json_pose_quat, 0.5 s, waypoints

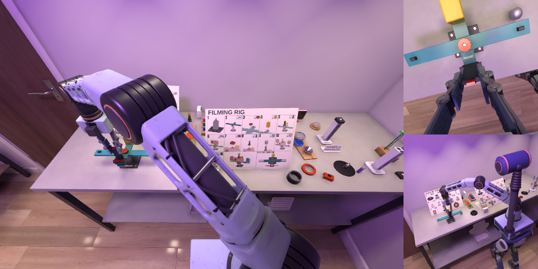R 427 503 170, 0 0 -100, -1 -100 0, 29. Base. Head 0 46. Camera 0 134 695, 70 0 -72, 0 -100 0
{"arm": {"position": [0.427, 0.503, 0.170], "rotation": [0.002, 1.000, -0.007, 0.002], "gripper": 0.029}, "base": [0.000, 0.000, 0.000], "head": [0.000, 0.799]}

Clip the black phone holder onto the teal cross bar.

{"arm": {"position": [0.427, 0.503, 0.155], "gripper": 0.000}}
